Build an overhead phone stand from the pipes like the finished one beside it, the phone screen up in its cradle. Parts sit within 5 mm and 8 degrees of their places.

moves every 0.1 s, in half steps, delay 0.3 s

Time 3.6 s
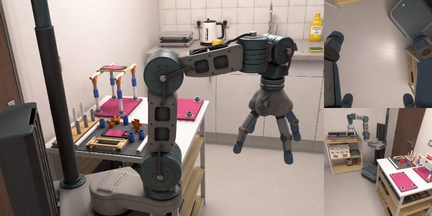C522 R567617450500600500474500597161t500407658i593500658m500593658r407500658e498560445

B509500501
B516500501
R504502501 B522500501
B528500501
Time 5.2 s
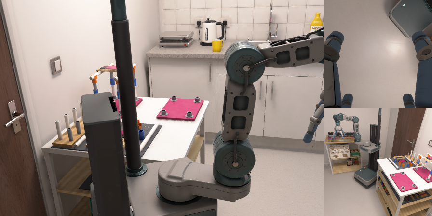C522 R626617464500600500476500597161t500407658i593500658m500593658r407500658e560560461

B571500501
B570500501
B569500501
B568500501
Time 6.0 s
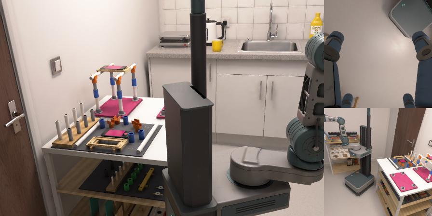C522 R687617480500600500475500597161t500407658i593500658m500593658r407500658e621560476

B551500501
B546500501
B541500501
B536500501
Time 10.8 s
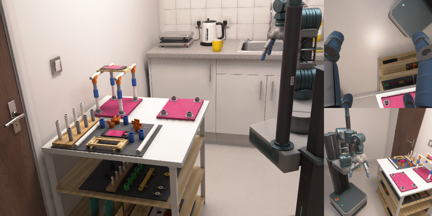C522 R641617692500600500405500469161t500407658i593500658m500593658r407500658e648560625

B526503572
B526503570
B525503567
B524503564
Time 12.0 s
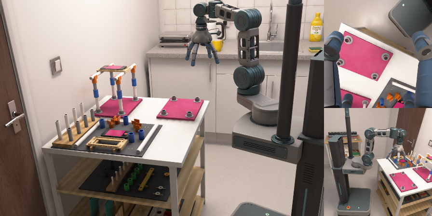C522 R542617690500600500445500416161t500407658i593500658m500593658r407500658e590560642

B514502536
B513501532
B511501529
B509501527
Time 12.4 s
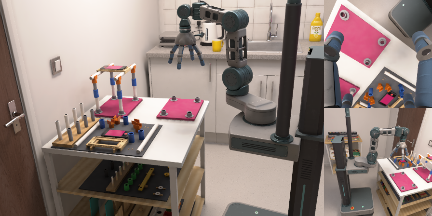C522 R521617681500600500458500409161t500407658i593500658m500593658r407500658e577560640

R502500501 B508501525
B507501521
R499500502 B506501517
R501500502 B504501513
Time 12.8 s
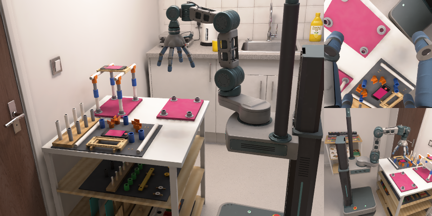C522 R509617673500600500467500406161t500407658i593500658m500593658r407500658e569560638

B503501510
hold
hold
hold
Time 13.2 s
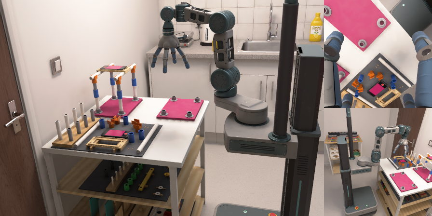C522 R504617670500600500471500404161t500407658i593500658m500593658r407500658e565560638

hold
hold
B502500500
B511500499
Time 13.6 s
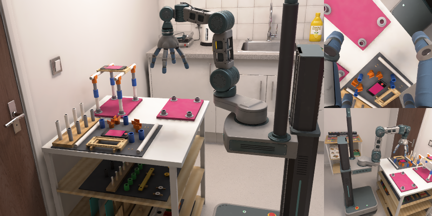C522 R503617669500600500471500404161t500407658i593500658m500593658r407500658e565560637

B526500499
B538500495
B542499490
B536499490
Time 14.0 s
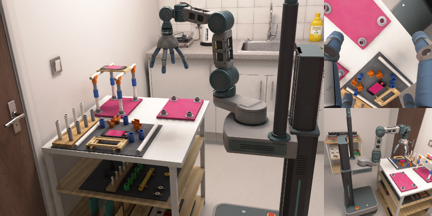C522 R500616669500600500473500404161t500407658i593500658m500593658r407500658e559560638

B522499492
hold
hold
hold
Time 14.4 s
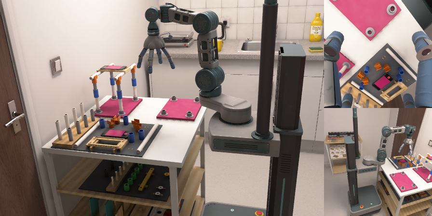C522 R483617674500600500472500404161t500407658i593500658m500593658r407500658e545560643

hold
hold
hold
hold
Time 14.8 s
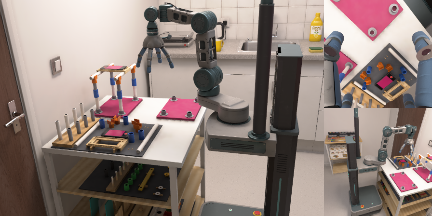C522 R484617675500600500471500404161t500407658i593500658m500593658r407500658e545560643

hold
hold
B500500500
hold
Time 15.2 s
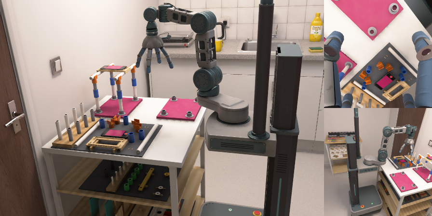C522 R483617675500600500471500404161t500407658i593500658m500593658r407500658e545560643

Re511500507
hold
Re513500505
Rt500501500i499500500m500499500r501500500
R492502492501498502500t500512500i488500500m500488500r512500500
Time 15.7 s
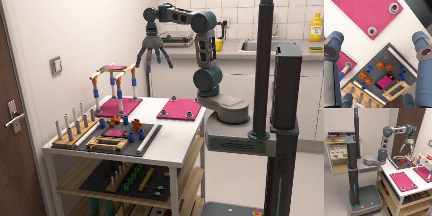C522 R483617675500600500471500404161t500407658i593500658m500593658r407500658e546560644

R482506483504496507500
R472510472509494515500t500511499i489500499m500489499r511500499e521498475
R467512467515492522500t500511499i490500499m500490499r510500499e534500472
R461514461516490525500t500512500i489500500m500489500r511500500e534502474
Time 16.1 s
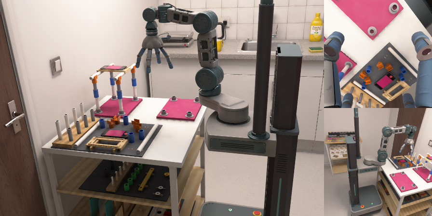C522 R482617674499600500472500404154t500414658i587500658m500587658r413500658e548560643

R450520454514488524500t500513500i488500500m500488500r512500500e522502479
R434526445509484515500t500513500i488500500m500488500r512500500e486500490
R421530440500482500500t500512500i488500500m500488500r512500500
R407534445498480493500t500512500i488500500m500488500r512500500
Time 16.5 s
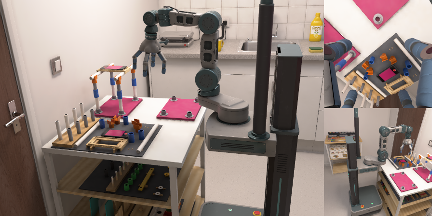C522 R474620667483598508478505403126t500429657i574500658m500574658r426500658e554560638

R401538453501480496500t500512500i488500500m500488500r512500500
R399540467505478503500t500512500i488500500m500488500r512500500
R397540483508478510500t500512500i488500500m500488500r512500500
R396542504511478515500t500512500i488500500m500488500r512500500
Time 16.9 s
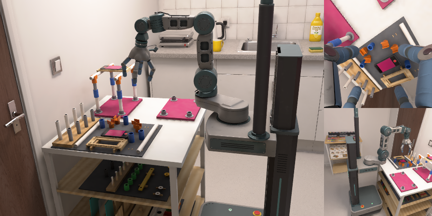C522 R456627655481598507492506401097t500444657i560500658m500560658r440500658e537561637

R397542521512480516500t500512500i488500500m500488500r512500500
R400540534512480516500t500512500i488500500m500488500r512500500
R402540545512482516500t500510500i487500500m500487500r513500500
R404538551512482516500t500505500i488500500m500488500r512500500
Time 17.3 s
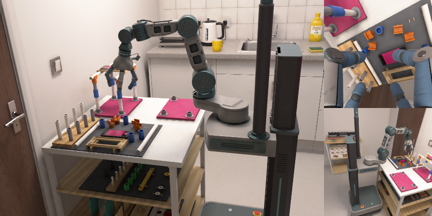C522 R434636652474596510507512401068t500459657i546500658m500546658r454500658e520564636

R405538556513482514500t500503500i494500500m500494500r506500500
R407538556513482514500i498500499m500498499r502500499
R405538556513484514500t500506498i494500497m500494497r506500497
R407536554515484514500t500501500i499500500m500498500r502500500
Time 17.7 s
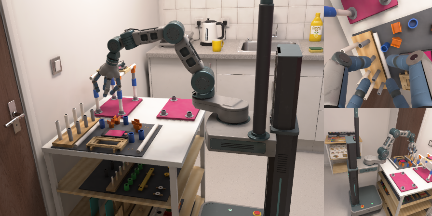C522 R413644661463592514519522404042t500470657i531500658m500531658r469500658e505572639

R412534551515486514500t500503499i494500499m500494499r506500499
R429528543512488511500t500504498i491500497m500491497r509500497
R450520534508492508500t500498501i501500501m500501501r499500501
R472510522505494505500
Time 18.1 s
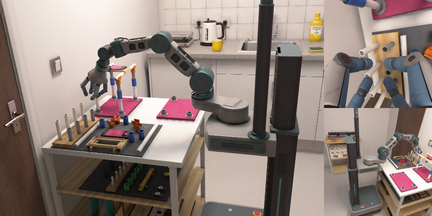C522 R393652671454587517529532410035t500473657i528500656m500528656r472500656e490586643

R489502510503498505500
Rm500503501
hold
hold
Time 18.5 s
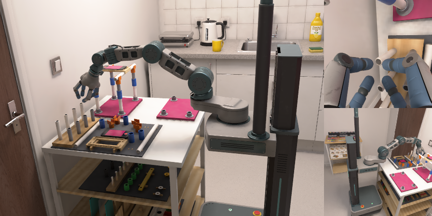C522 R383656677450584518532538413035t500472657i527500657m500526657r473500657e485593645

R495510503
R486526507
R480544507
R480558507t500502500i499500500m500499500r501500500
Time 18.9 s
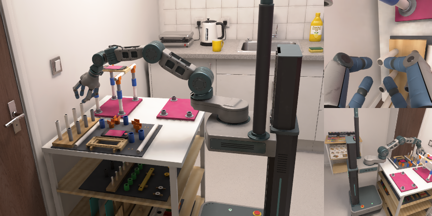C522 R383656677449584519531539413038t500472658i528500657m500528657r472500657e485593645

R488558507t500512500i488500500m500488500r511500500
R495548503t500507498i491500497m500491497r509500497
R500530500t500505500i495500500m500495500r505500500
R501514498t500504500i496500500m500496500r504500500
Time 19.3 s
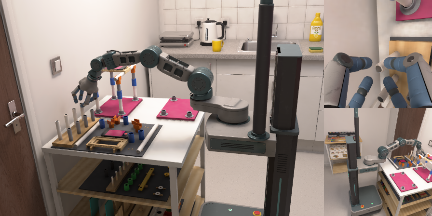C522 R379666678449584519532539413036t500473658i528500658m500528658r473500658e481601646

Rt500503499i496500499m500496499r504500499
Rt500511494i483500491m500483491r517500491
Rt500518488i473500482m500473482r528500482
Rm500473483
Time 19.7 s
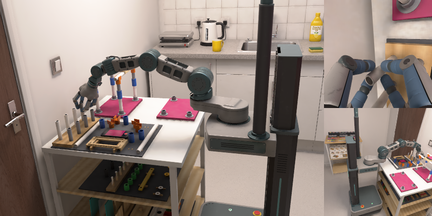C522 R379672678449584519531539413020t500481658i520500657m500520657r480500657e480602646

Rt500518489i473500482m500472482r528500481
Rr528500481
hold
hold
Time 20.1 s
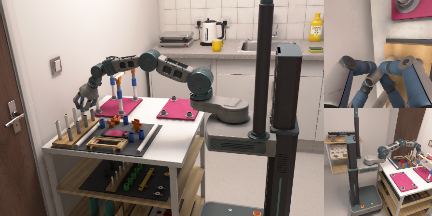C522 R379672678449584519532538413015t500483655i517500655m500517655r482500656e480603646

hold
hold
R498498501
hold
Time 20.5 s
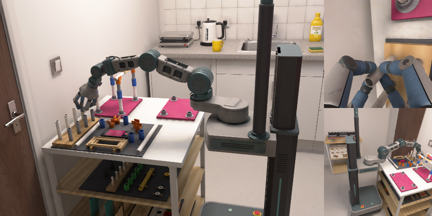C522 R379672678449584518532538413015t500483655i517500655m500517655r483500656e480603646

R498486501
R498468501
R498444501500502500500
R498426501498504499500
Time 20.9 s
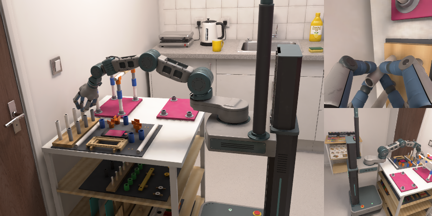C522 R379672678449584518532538413015t500483655i517500655m500517655r483500656e480602646

R504410499497506497500t500515492m500473482r526500483
R515398498495508497500t500512493i477500486m500476485r522500486
R539410492493510494500t500510495i481500489m500480488r519500489e523462500
R572436486491512494500t500512494i478500487m500477486r522500487e556424506
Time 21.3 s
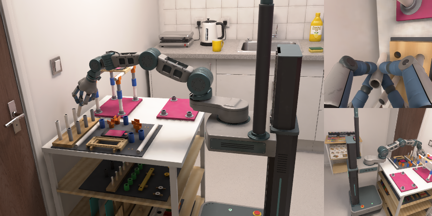C522 R379659679450585519530537412013t500484655i516500655m500517655r484500655e481600645

R597460484491514494500t500515492i474500483m500473482r526500483
R610478481492512492500
R614494476494510492500
R615504478494512492500
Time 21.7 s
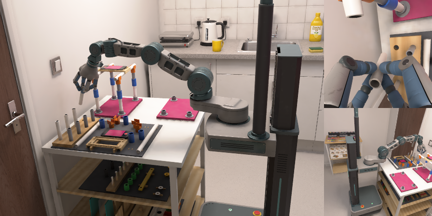C522 R390643677455587518524532408014t500484655i517500655m500516655r484500655e491585645

R617506481494512492500
R614508482494510492500
R615508489494510492500
R616508497494510492500
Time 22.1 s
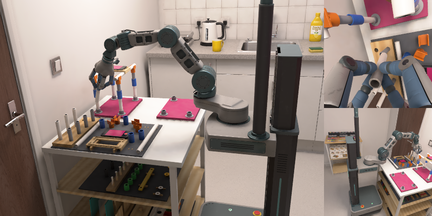C522 R414641672460590518517527405014t500484655i516500655m500516655r484500655e512570644

R616508507494512492500
R615508518494512492500
R613508527494512492500e583486515
R610508537494510492500
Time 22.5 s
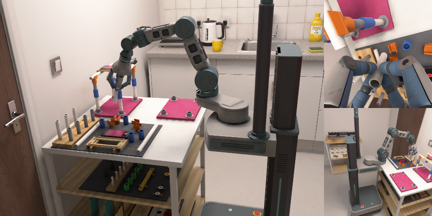C522 R438643671465592518511523403014t500484655i516500655m500516655r484500655e531563644

R608508547494510492500
R602506553494512492500
R598506559496512493500m500472481
R595506562496510493500t500513494i476500486m500475484r523500486
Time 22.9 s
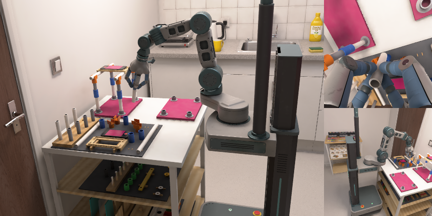C522 R462644678470594517504519402014t500484655i516500655m500516655r484500655e548560646

R595506562496510493500t500508496i482500490m500481488r517500490
R595506562496512493500
R595506562496512493500t500509496
R595506564498510493500e538502514
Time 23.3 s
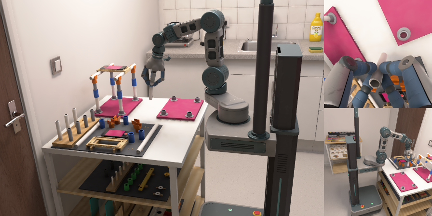C522 R483645691476596516497515401014t500484655i516500655m500516655r484500655e560560648

R595506564497510495500
R595506564497512495500
R593506562498512493500
R593506562498512493500
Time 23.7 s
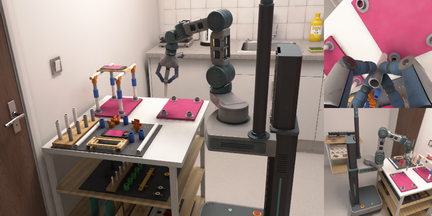C522 R503647704481597515490513401014t500483655i517500655m500516655r484500655e568560650

R595508564498512493500
R595512564498512493500
R588520560500512494500
R581530554499510496500
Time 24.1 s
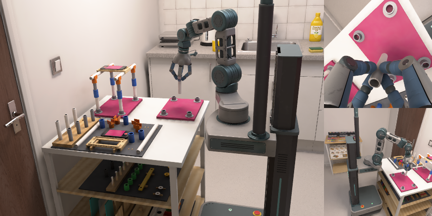C522 R523648718487598514481512402014t500483655i517500655m500516655r484500655e572561654

R562536541499508496500
R536538522501506498500
R511530507502504499500t500511494i479500487m500478486r520500488
R502514501t500513493i476500485m500475484r523500486
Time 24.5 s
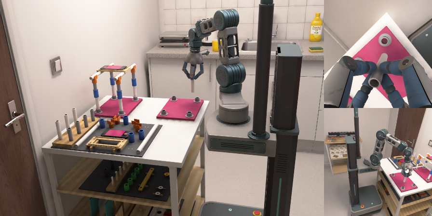C522 R542653730491599513474511404014t500483655i517500655m500516655r484500655e574562662

Rt500509495i482500489m501481488r517500490
Rt500509496
hold
R499506498
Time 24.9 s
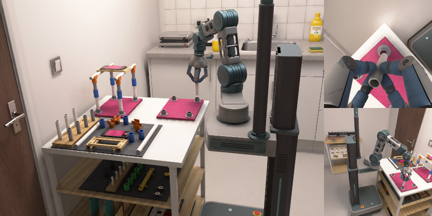C522 R544658732493599514472511405014t500484655i517500655m500516655r484500655e574562663

R499520498504500501500
R499528498506500502500
R500526500506500502500
R500524500m501481489
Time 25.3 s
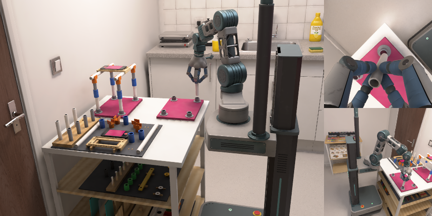C522 R544660732492599515472512405014t500483655i517500655m500516655r484500655e574562663

R500526500m501481489
R499536498t500511494i479500488m501479487r521500488
R499546496t500516491i477500486m500477486r524500485
R499542496t500519489i474500484m500476485r527500483
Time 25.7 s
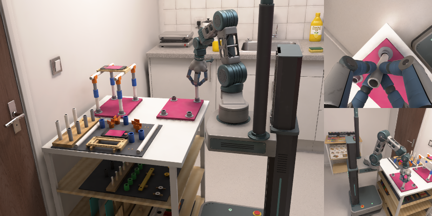C522 R544664733491598519472516405014t500483656i516500654m500515654r484500655e574562664

R498536491m500478487
Rt500523487i476500485m500482489
Rm500488493r523500484
hold
